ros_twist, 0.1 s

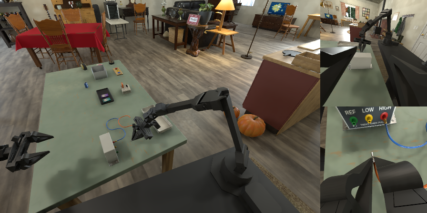R 402 -69 40, -2 62 -78, 97 21 14, 4. L 345 263 218, -7 -100 -6, -99 7 -9, 66. Camera -127 -30 697, 72 -27 -64, -35 -94 0

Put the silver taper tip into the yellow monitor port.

right_twist: {linear: {x: -0.020, y: 0.057, z: -0.032}, angular: {x: 0.01, y: -0.30, z: -0.21}}
right_gripper: {position: 0.000}
left_twist: {linear: {x: 0.000, y: 0.000, z: 0.000}, angular: {x: 0.00, y: 0.00, z: 0.00}}
left_gripper: {position: 0.066}
